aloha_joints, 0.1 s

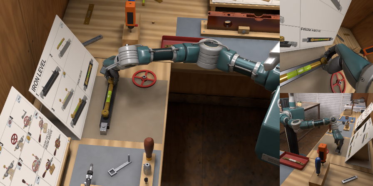R joints 88 9 -75 53 45 -87 67, 745 -30 60, 0 0 -100, 90 -44 0, 18, tips 14 28 124, 24 64 126, 6 59 125, -10 42 56, -22 42 51. Torso joints 563. Base. Camera 29 1102 1426, 31 -60 -74, -89 -45 -1
[1.543, 0.150, -1.305, 0.930, 0.784, -1.520, 1.175, 0.19, 0.014, 0.028, 0.124, 0.024, 0.064, 0.126, 0.006, 0.059, 0.125, -0.010, 0.042, 0.056, -0.022, 0.042, 0.051, 0.563, 0.000, 0.000, 0.000]

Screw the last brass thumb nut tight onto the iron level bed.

[1.544, 0.142, -1.305, 0.919, 0.783, -1.521, 1.179, 0.03, 0.018, 0.040, 0.121, 0.023, 0.057, 0.124, 0.006, 0.058, 0.124, -0.010, 0.043, 0.056, -0.021, 0.041, 0.051, 0.563, 0.000, 0.000, -0.001]
